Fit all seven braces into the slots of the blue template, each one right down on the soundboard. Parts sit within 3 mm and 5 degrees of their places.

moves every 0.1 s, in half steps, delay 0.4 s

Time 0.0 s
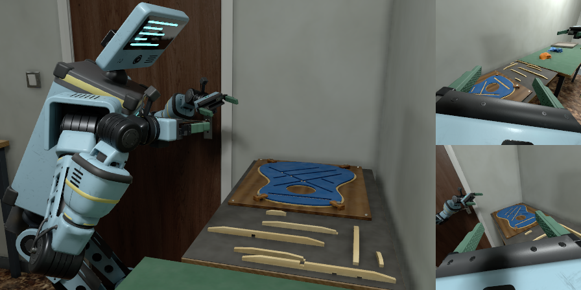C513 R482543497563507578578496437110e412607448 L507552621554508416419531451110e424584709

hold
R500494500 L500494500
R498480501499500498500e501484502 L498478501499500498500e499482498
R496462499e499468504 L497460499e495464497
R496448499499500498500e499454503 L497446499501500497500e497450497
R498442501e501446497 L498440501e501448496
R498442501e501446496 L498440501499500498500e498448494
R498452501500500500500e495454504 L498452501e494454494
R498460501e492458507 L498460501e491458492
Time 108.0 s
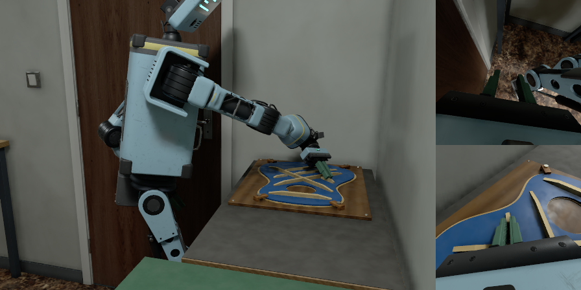C513 R607616601531560426414484451008e540556589 L460681686562576482471501404036e391584656

R498504500506500487500
R498504500505500493500
R498504502504500498500
hold
hold
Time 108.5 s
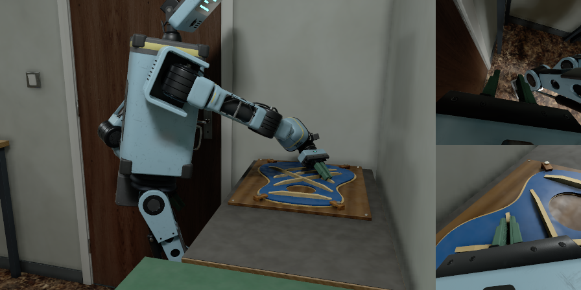C513 R606616601539557428413497451008e542559582 L460681686562576482471501404036e391584656

R500502500502500500528
hold
R500500500500500502500
hold
hold
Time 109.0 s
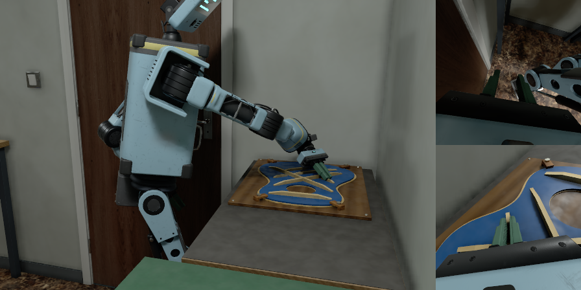C513 R606616601541557428413500451008e543559582 L460681686562576482471500404036e391584656

hold
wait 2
R500490500
R498474500
R493452509
R486436520
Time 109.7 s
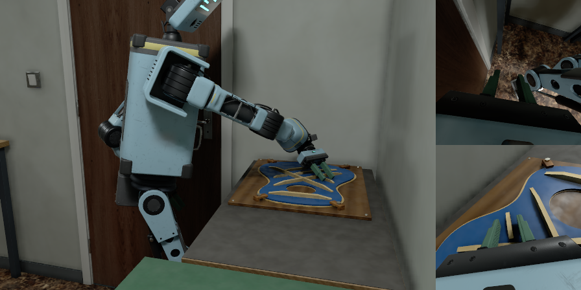C513 R606616601540557429413500451036e543559581 L460681686562576482471501404036e391584656

R476424537
R470418552e515446522
R467418557e517414536
R470424550e511406541
R477442539500502498500e503426536
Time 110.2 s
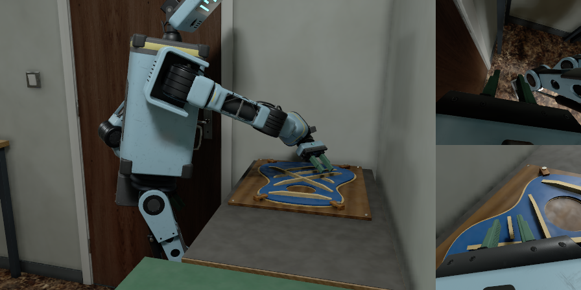C513 R604605604540558429413500451036e546554579 L460681686562576482471501404036e391584656

R485466524e497458525
R493484511e498480512
hold
R500502500
hold
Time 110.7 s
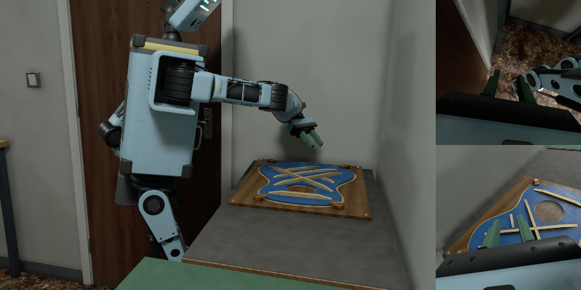C513 R596586618541557429413501451036e548535588 L460681686562576482471500404036e391584656

hold
hold
hold
hold
hold
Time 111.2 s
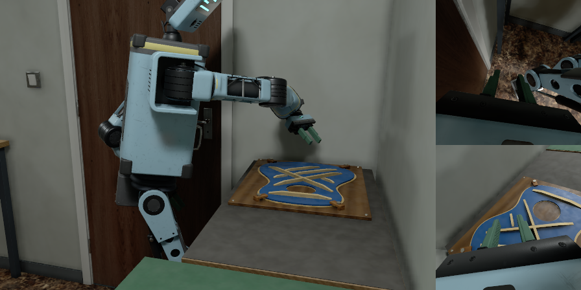C513 R596584619540557429413501451036e548534588 L460681686562576482471500404036e391584656

hold
hold
hold
hold
hold
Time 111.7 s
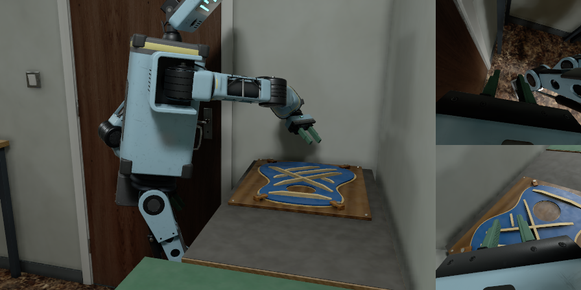C513 R596584619540557429413501451036e548534588 L460681686562576482471500404036e391584656

hold
hold
hold
hold
hold
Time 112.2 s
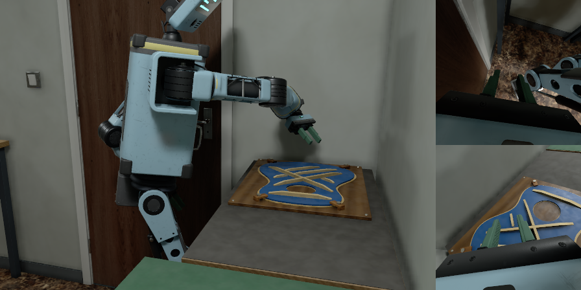C513 R596584619540557429413501451036e548534588 L460681686562576482471500404036e391584656

done
